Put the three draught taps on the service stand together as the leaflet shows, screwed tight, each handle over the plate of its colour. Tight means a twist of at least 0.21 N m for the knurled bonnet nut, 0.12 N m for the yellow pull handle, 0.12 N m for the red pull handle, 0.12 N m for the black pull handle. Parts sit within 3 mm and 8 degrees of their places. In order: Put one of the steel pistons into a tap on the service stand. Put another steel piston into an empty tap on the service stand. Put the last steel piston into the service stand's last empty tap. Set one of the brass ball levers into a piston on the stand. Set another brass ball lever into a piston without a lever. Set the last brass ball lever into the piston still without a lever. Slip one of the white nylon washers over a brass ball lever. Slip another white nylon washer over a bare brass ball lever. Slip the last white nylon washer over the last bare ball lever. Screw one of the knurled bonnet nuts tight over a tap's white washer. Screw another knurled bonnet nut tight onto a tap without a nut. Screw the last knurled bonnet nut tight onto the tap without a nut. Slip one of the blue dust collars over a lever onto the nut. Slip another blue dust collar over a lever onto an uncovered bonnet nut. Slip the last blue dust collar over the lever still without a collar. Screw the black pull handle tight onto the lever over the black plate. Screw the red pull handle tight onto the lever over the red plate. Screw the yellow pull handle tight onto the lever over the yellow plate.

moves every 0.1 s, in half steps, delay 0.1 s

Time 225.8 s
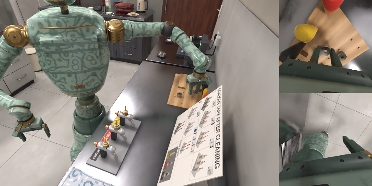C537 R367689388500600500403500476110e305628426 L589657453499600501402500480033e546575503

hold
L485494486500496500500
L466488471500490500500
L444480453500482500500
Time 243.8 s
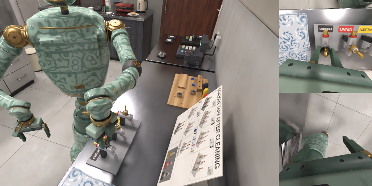C537 R367689388500600500403500476110e305628426 L473639347500600500563499578032e495595414

L498500503499622502500
L498500503499622502500
L499500502499622502500
L499500502499622502500
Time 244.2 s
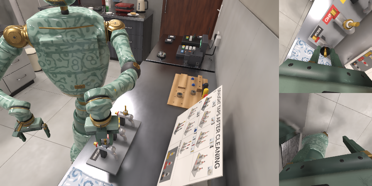C537 R367689388500600500403500476110e305628426 L473639346500600500599500488032e493597414

L499500502501622503500
L499500502502622501500
L501500503500614500500
L501500503499572502500
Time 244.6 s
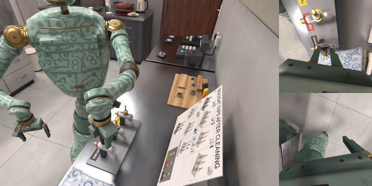C537 R367689388500600500403500476110e305628426 L473639347500600500562500422032e492598414

L501500503500526500500
L501500503500504500500
hold
L501500503500500500514
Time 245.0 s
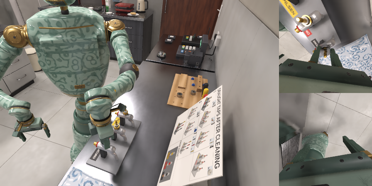C537 R367689388500600500403500476110e305628426 L473639347500600500544500410032e492599414

L501500503500500500512
hold
hold
L500498500500490500514
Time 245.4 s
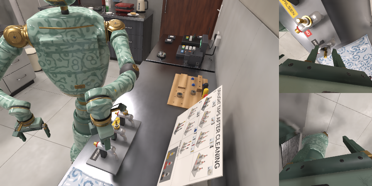C537 R367689388500600500403500476110e305628426 L473639347500600500544500410044e492599415

L500498500500450500500
L500498500500406500500
L499500502500382500500
L499500502501378498500e500498500
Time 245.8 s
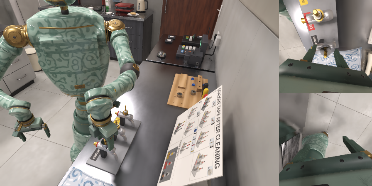C537 R367689388500600500403500476110e305628426 L473639347500600500586500449058e493598414

L500498500503378499500
L500498500500378500500
L500498500500378500500
L501498503500378500500
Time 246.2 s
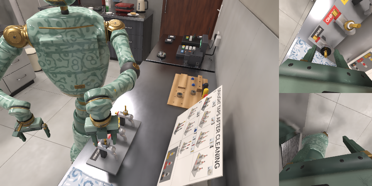C537 R367689388500600500403500476110e305628426 L473639347500600500594500535058e494597414

L501498503501378498500
L499500502501378498500
L500500500500378500500
L500498500500378500500
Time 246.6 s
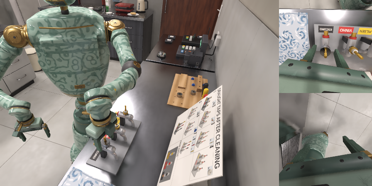C537 R367689388500600500403500476110e305628426 L473639347500600500530500595058e495595414

L502498501500378500500
L499500502500380500500
L499498502502380501500
L500498500502378501500
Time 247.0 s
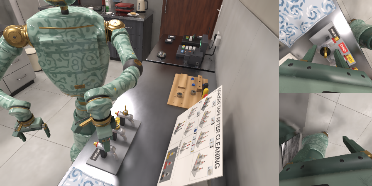C537 R367689388500600500403500476110e305628426 L473639347500600500445500583058e497593414

L502500501501378498500
L502500501501378498500
L499498502500378500500
L499498502500378500500
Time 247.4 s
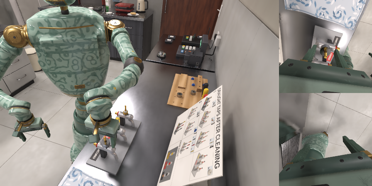C537 R367689388500600500403500476110e305628426 L473639347500600500400500509058e498591414

L500498500500378500500
L500498500500386500467
L499500502500428500500
L501498503500474500500
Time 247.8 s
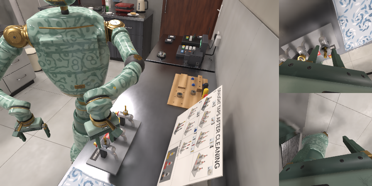C537 R367689388500600500403500476110e305628426 L473639347501600500420501440032e498588414

L499498502
L499498502499508502500
L499498502499550502500
L499498502500596500490
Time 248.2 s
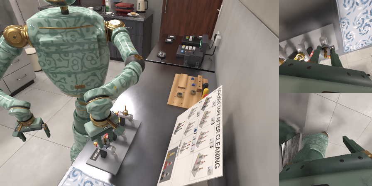C537 R367689388500600500403500476110e305628426 L473639347500600500414500448033e499589414

L499498502500618500500
L499498502500622500500
L499498502499622502500
L499498502499622502500
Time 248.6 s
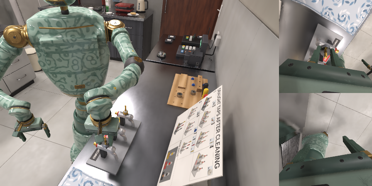C537 R367689388500600500403500476110e305628426 L473639347500600500406500534032e498591414

L499498502500622500500
L499498502500622500500
L499498502500622500500
L499498502500622500500
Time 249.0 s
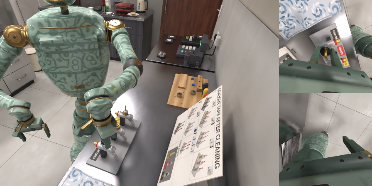C537 R367689388500600500403500476110e305628426 L473639347500600500467500595032e496594414

L499498502500622500500
L499498502500622500500
L499498502500622500500
L499498502500622500500
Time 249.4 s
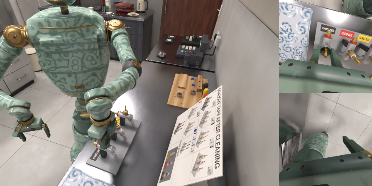C537 R367689388500600500403500476110e305628426 L473639347500600500544500590032e495595414

L499498502499622502500
L499498502501622503500
L499498502500622500500
L499498502499622502500
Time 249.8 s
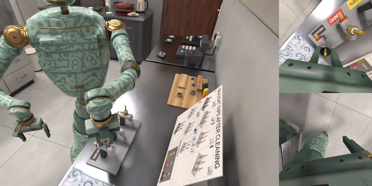C537 R367689388500600500403500476110e305628426 L473639347500600501598500522032e494597414

L499498502499622502500
L499498502499622502500
L499498502499622502500
L499498502499614502500e489510498
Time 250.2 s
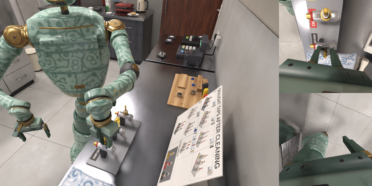C537 R367689388500600500403500476110e305628426 L473639347500600500578500437032e492599414

L499498502502572501500
L499498502502526501500
hold
hold
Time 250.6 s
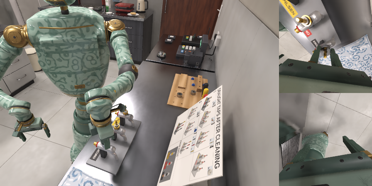C537 R367689388500600500403500476110e305628426 L473639347500600500544500410032e491600414

L499498502500500500500
hold
L499498502500500500515
L499498502500500500512
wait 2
L500500500500474500514
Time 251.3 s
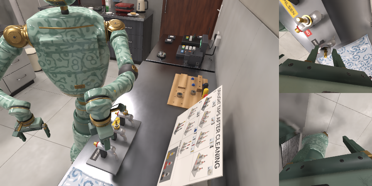C537 R367689388500600500403500476110e305628426 L473639347500600500544500410044e491600414

L500500500500426500500
L502498501500390500500
L502498501500380500500
L499500502500378500500
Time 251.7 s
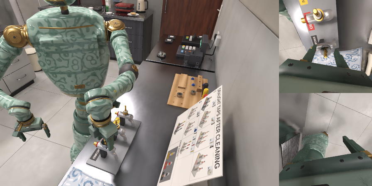C537 R367689388500600500403500476110e305628426 L473639347500600500586500449058e492599414

L499500502500378500500
L499498502503378499500
L500498500503378499500
L500500500500378500500
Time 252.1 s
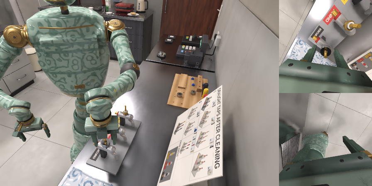C537 R367689388500600500403500476110e305628426 L473639347500600501594500535058e493597414

L502500501500378500500e504500500
L501498503501378498500
L499498502501378498500
L500498500500378500500
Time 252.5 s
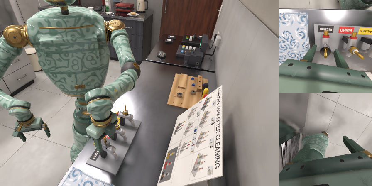C537 R367689388500600500403500476110e305629426 L473639347500600500531500595058e494597414

L499500502500378500500
L499498502500378500500
L502498501501378498500
L502500501502378501500
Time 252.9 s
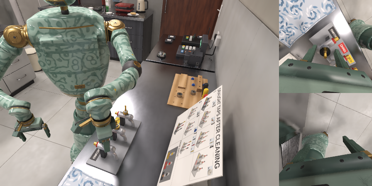C537 R367689388500600500403500476110e305628426 L473639347500600500445500583058e496595414

L500500500502378501500
L500498500500378500500
L499498502500380500500
L499498502500380500500
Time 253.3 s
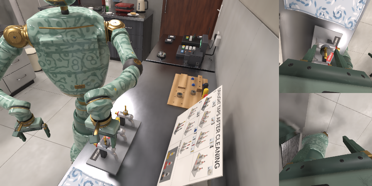C537 R367689388500600500403500476110e305629426 L473639347500600500400500508058e497592414

L502498501500378500500
L502498501500378500500
L499500502500378500500
L499498502500378500500
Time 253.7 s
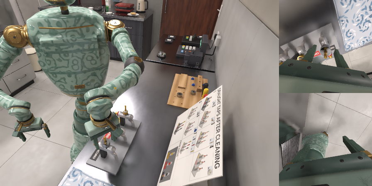C537 R367689388500600500403500476110e305629426 L473639347500600500431500428058e498590414

L499498502502378501500
L502498501502404501500
L500500500500452500500
hold
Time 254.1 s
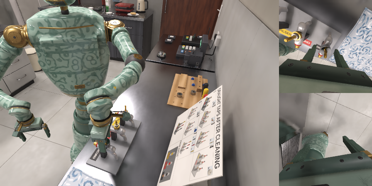C537 R367689388500600500403500476110e305629426 L473639347500600501500501400058e499587414

hold
hold
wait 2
L502498501
hold
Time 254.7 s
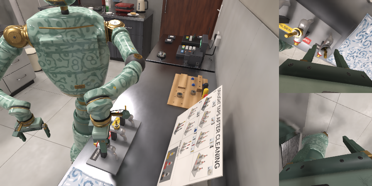C537 R367689388500600500403500476110e305629426 L473639347500600500501500400058e499587414

L501498503
hold
hold
L500500500500500500467
hold
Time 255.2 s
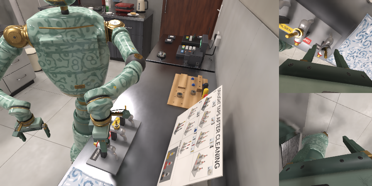C537 R367689388500600500403500476110e305629426 L473639347500600500501500400056e499587414

hold
L501498503
L501498503500508500500
L501498503500550500491
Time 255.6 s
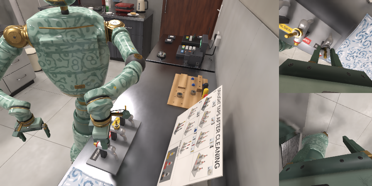C537 R367689388500600500403500476110e305629426 L473639347500600500501500400032e499588414

L501498503500596500500
L501498503500618500500
L501498503499622502500
L501498503499622502500
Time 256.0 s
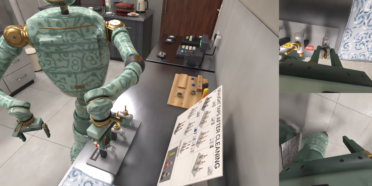C537 R367689388500600500403500476110e305629426 L473639347500600500447500415032e498589414

L501498503500622500500
L501498503500624500500
L501498503500624500500
L501498503500624500500
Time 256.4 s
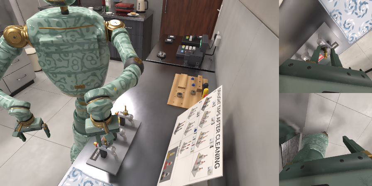C537 R367689388500600500403500476110e305628426 L473639347500600500400500500032e497593414

L501498503500622500500
L501498503499622502500
L501498503499622502500
L501498503500624500500
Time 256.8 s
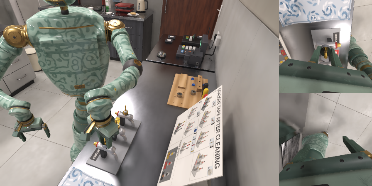C537 R367689388500600500403500476110e305628426 L473639347500600500429500571032e496594414

L501498503500624500500
L501498503500624500500
L501498503500622500500
L501498503500622500500
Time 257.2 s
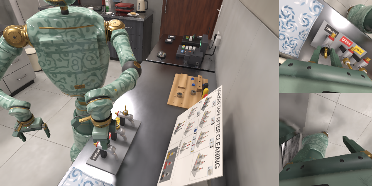C537 R367689388500600500403500476110e305628426 L473639347500600501523499597032e494597414

L501498503499622502500
L501498503499624502500
L501498503497624501500
L501498503499622502500
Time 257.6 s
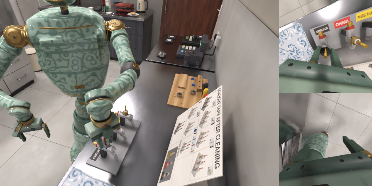C537 R367689388500600500403500476110e305629426 L473639347500600501585500553032e493598414

L501498503499622502500
L501498503499624502500
L501498503499626502500
L500498500499624502500
